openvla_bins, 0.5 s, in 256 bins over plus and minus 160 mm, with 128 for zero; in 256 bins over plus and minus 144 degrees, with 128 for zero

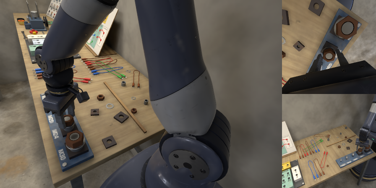R -252 85 521, -15 79 59, -17 57 -80, 47. Base. Camera 483, 15 -79 -59

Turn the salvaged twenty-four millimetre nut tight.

128 128 128 133 101 108 110 128 128 128
